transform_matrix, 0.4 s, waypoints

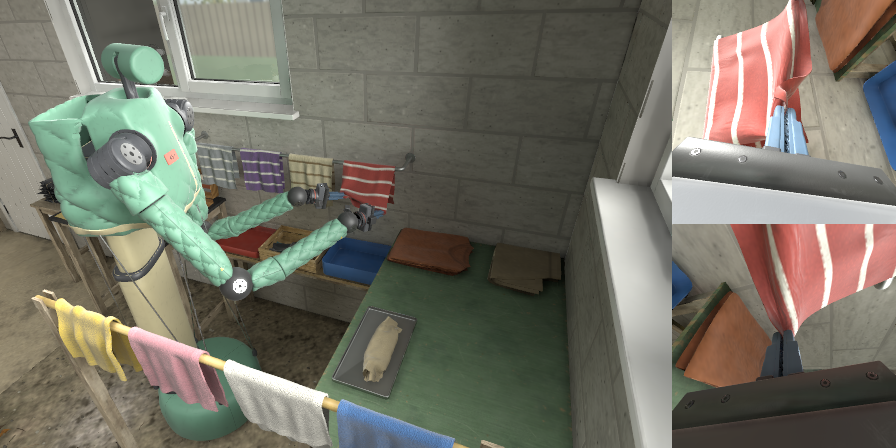R 913 163 1046, 68 70 -23, 16 17 97, 2. L 742 267 1085, 92 34 -20, -24 8 -97, 2. Base. Camera 828 -1395 1974, -6 85 -53, 100 4 -6
right matrix: -0.718 0.164 0.677 0.913 0.696 0.168 0.698 0.163 0.000 0.972 -0.234 1.046; gripper: 0.002
left matrix: 0.315 -0.237 0.919 0.742 -0.937 0.078 0.341 0.267 -0.152 -0.968 -0.197 1.085; gripper: 0.002
base: 0.000 0.000 0.000

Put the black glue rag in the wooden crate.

right matrix: -0.709 0.168 0.684 0.923 0.705 0.174 0.688 0.195 -0.004 0.970 -0.242 1.027; gripper: 0.003
left matrix: 0.339 -0.253 0.906 0.749 -0.926 0.080 0.368 0.290 -0.166 -0.964 -0.207 1.071; gripper: 0.004
base: 0.000 0.000 -0.001
